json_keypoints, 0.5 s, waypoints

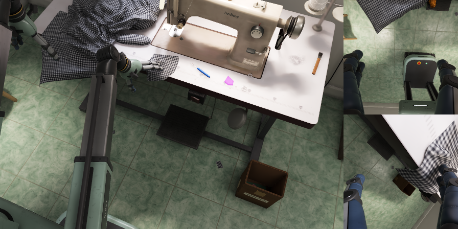R 772 8 737, 40 -33 -86, 67 -53 51, 126, tips 0 -75 146, 12 74 147, -12 74 147. L 593 311 964, 0 0 -100, 0 -100 0, 126, tips 0 75 145, 12 -74 147, -12 -74 147. Camera 147 -354 1716, 45 18 -87, 38 -93 0
{"right": {"points": [724.0, 47.2, 839.6, 722.6, 46.8, 699.2, 820.9, -30.8, 774.4], "thumb": [0.0, -75.0, 145.5], "index": [11.5, 74.0, 146.7], "middle": [-11.5, 74.0, 147.0]}, "left": {"points": [593.1, 310.9, 1084.3, 593.3, 238.0, 964.1, 593.4, 384.1, 964.4], "thumb": [0.0, 75.2, 145.4], "index": [11.5, -74.1, 146.5], "middle": [-11.5, -74.1, 146.5]}}

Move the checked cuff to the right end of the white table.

{"right": {"points": [726.2, 45.3, 848.5, 730.8, 40.5, 713.0, 816.3, -27.2, 777.5], "thumb": [0.0, -63.0, 145.5], "index": [11.5, 60.7, 146.8], "middle": [-11.5, 60.6, 146.8]}, "left": {"points": [592.9, 310.4, 1084.2, 593.1, 237.6, 964.0, 593.2, 383.7, 964.3]}}
